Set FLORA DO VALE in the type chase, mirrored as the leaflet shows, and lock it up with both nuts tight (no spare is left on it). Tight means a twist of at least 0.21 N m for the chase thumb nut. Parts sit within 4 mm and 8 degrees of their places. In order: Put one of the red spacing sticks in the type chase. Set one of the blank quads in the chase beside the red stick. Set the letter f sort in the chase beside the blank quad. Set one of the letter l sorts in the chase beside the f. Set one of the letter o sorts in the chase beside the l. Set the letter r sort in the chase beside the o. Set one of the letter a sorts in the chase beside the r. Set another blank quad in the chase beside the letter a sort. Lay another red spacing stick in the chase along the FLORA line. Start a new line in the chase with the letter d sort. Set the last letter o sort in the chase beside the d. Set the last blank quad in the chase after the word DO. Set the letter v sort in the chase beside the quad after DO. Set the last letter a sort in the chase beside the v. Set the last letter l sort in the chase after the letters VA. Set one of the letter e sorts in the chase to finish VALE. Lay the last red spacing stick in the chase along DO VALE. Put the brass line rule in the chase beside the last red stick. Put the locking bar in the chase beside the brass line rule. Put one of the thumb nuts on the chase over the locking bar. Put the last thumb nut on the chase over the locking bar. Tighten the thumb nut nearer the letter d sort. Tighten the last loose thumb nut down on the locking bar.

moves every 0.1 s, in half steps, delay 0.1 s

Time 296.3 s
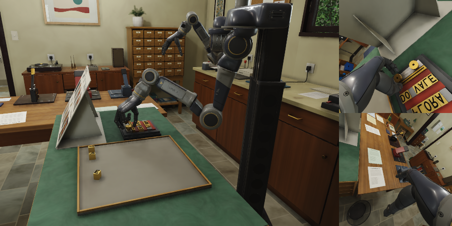C520 R506539636500600500405500530096t515488623i521606624m504606625r487607622l472604602e578543655 L456604497506600502595493530035t515478624i523428625m507428625r490459563l479461557e545589486

L500500498500422500500r500500502l501500502
L502500498500452500500
L502500498500484500500
hold
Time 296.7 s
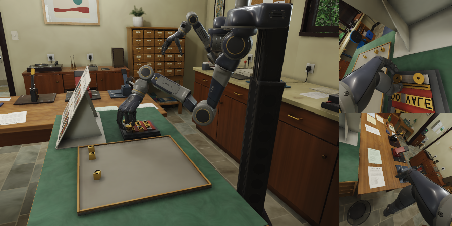C520 R506539636500600500405500530096t515488623i521606624m504606625r487607622l472604602e579543655 L456605497504600505567494574035t515478624i523428625m507428625r490459566l479461560e539587491

L503498497500500500500r500501500
Lt500496500i501502500m500504500
Lt500495500i501503500m500505500
Lt500495500
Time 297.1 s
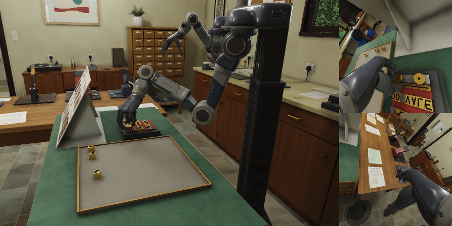C520 R506539636500600500405500530096t515488623i521606624m504606625r487607622l472604602e579543655 L456604496504600505566494575034t515478624i523428625m507429625r490460566l479461560e539587491

Lt500496500i500503501m500505500
L500500498t500496500i500503500m500505500
Lt500501500i500504500m500505500
Li500505500m499500500
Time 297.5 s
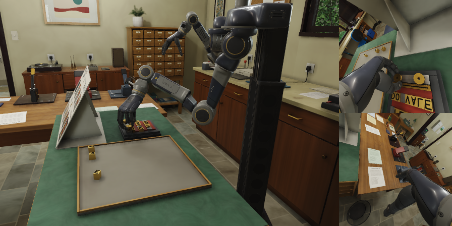C520 R506539636500600500405500530096t515488623i521606624m504606625r487607622l472604602e579543655 L456605497504600505566494575025t515473625i524432625m507434625r490460566l479461560e539587491

Lm500499500
Li500505500
hold
Lt501489497i499505498m500505498r500500499l500500499
Lt501482495i498508497m499509497r500500497l500500497
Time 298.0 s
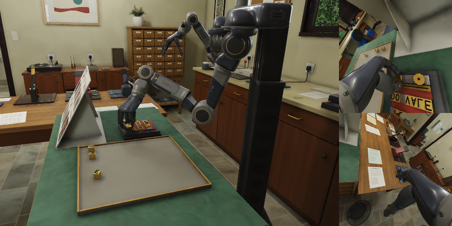C520 R506539636500600500405500530096t515488623i521606624m504606625r487607622l472604602e579543655 L456605496504600505566494575024t515475625i524437626m507435626r490460566l479461560e539587491

L502498498500506500500
L502498498500536500500t502482495i498509497r500500497l501500497
L502500498500570500500t502481495i498510497m500508497r500500497l501499497
L502500498502584500500
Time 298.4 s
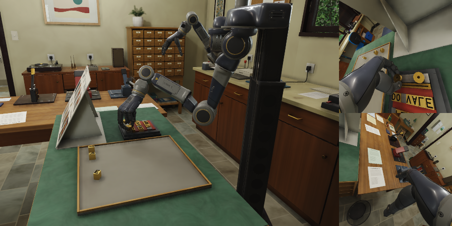C520 R506539636500600500405500530096t515488623i521606624m504606625r487607622l472604602e579543655 L456605497505600504574494567020t515472624i524437625m506437625r491460563l479461557e540588490

L502500498502586500500t501480494i499511497r500500497l500500498
L502500498500586500500t501477493i498513496m500509496r500500497l500500498
L502500498500586500500t501475491i498515495m500511495l500500498
L502500498500588500500t501474491r499499498l500499498
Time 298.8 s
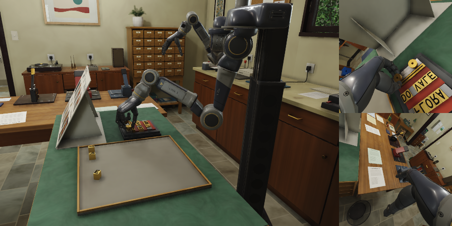C520 R506539636500600500405500530096t515488623i521606624m504606625r487607622l472604602e579543655 L456605497507600501598493516019t516472624i524437625m506437625r491460560l479460554e546589485

L502500498502588500500
L502500498502586500500l500499499
L502500498500586500500t502474490r500499499l500499499e454484494
L502500498500588500500
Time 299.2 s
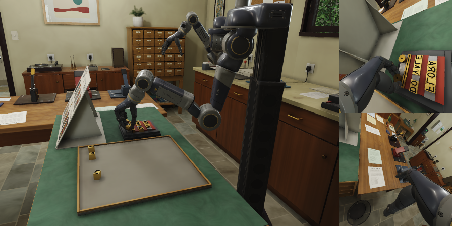C520 R506539636500600500405500530096t515488623i521606624m504606625r487607622l472604602e579543655 L456605497506600497587493452019t515471624i524437625m507438625r490460557l479459552e541588482

L502498498500582500500
L503498497500550500500r500498499
hold
hold
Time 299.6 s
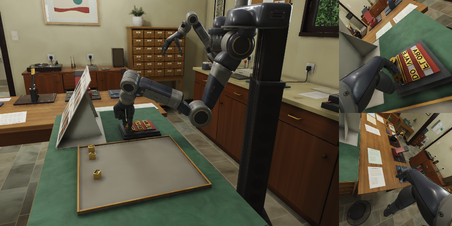C520 R506539636500600500405500530096t515488623i521606624m504606625r487607622l472604602e579543655 L456605497503600494542493410018t515471624i524437625m507437625r490458556l478459551e531584480

Lt502478492i498513495m499510495
Lt501486496i499509497m499506497
L502498498500498500500t500495499i499503499m500502499
L500498498500496500500t500501500i500499500m501500500
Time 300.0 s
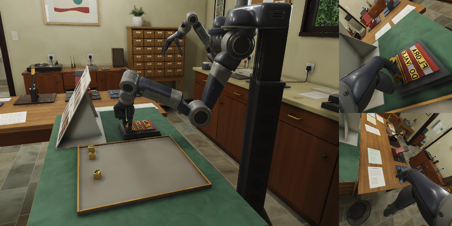C520 R506539636500600500405500530096t515488623i521606624m504606625r487607622l472604602e579543655 L456605497503600494542493409019t515471624i524437625m506437625r490457556l478459551e531584480

L500498498500494500500t500502500i500498500m501498500
L502498498500486500500t500503500i500497500m500497500
L502498498500460500500t500504500i500496500m500496500
L502498498500432500500t500506500i499493500m500494500r500502504l500501501
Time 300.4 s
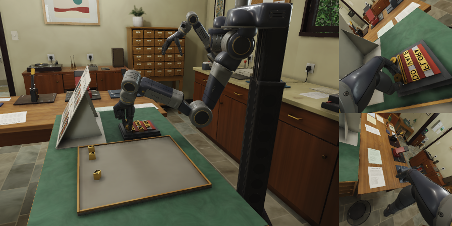C520 R506539636500600500405500530096t515488623i521606624m504606625r487607622l472604602e579543655 L456605497504600495551493414025t515474624i524434626m507434625r490457556l478459551e532585480

L502498498500418502500t500504500i499495500m500495500r500501504l500502505
L500498498500416502500t500502500r500502507l500501504
L500498498500416500500l500501503
L500500498500416500500r500501505l500500502
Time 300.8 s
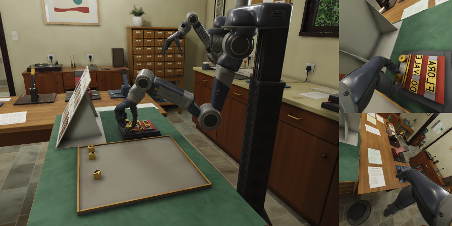C520 R506539636500600500405500530096t515488623i521606624m504606625r487607622l472604602e579543655 L456604496506600497591493459035t515479624i523428626m507428625r490459562l478460555e542588483

L500500498500416500500r500500502
L502500498500416500500r500500502l501500502
L502500498500416500500
L500500498500414500500l500500502
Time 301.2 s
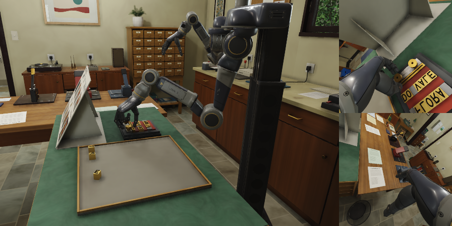C520 R506539636500600500405500530096t515488623i521606624m504606625r487607622l472604602e579543655 L456604497506600502597493522035t515479624i523428626m507428625r490460565l478460557e546589485

L501500496500414500500l500500502
L501500496500422500500
L502500498500452500500
hold
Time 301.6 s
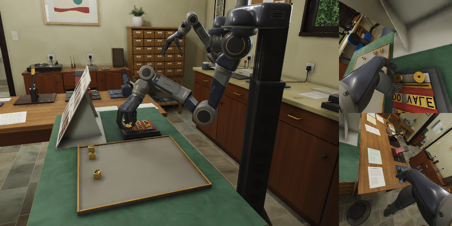C520 R506539636500600500405500530096t515488623i521606624m504606625r487607622l472604602e579543655 L456605496504600505568494573035t515479624i523428626m507428625r490460566l478461559e540587490

L502498498500498500500
hold
L500500498t500496500i500505500m499504500
Lt500495500
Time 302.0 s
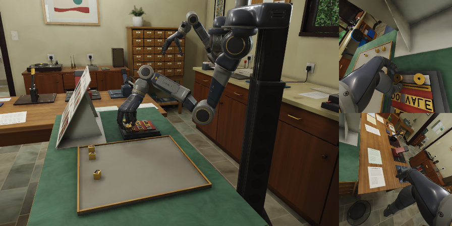C520 R506539636500600500405500530096t515488623i521606624m504606625r487607622l472604602e579543655 L456604496504600505566494575035t515479624i523428626m507428625r490460566l478461560e539587491

Li500506500m500504500
Lt500496500i500506500m500504500
Lt500497500i500506500m500504500
Lt500496500i500506500m500504500
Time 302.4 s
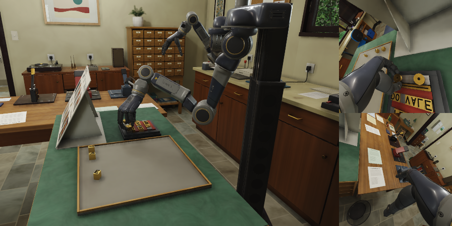C520 R506539636500600500405500530096t515488623i521606624m504606625r487607622l472604602e579543655 L456605496504600505566494575024t515474624i523436626m506434625r490460566l478461560e539587491

Lt500501500i500501499m500504500
Lt501495499i500504499m500502500
Lt502484495i499509497m500506497r500500498l501500498
Lt503474491i498513495m499510495r500500497
L502500498500506500500t502480494i498510497m500508497l501500497
L502500498500536500500i498511497m500508497r500500497
